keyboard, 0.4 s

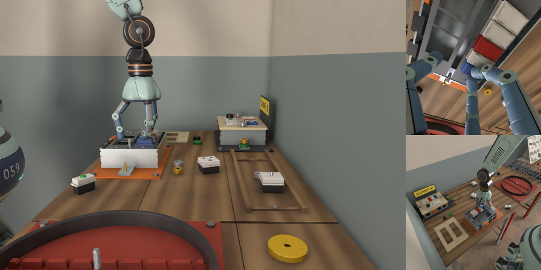R -151 191 769, 1 100 1, 100 -1 0, 34, tips 0 -60 146, 8 0 142, -7 2 142. Base. Camera 271, 0 24 97, 100 0 0

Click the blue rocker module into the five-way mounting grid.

> a9 r32 s18 q5 z3
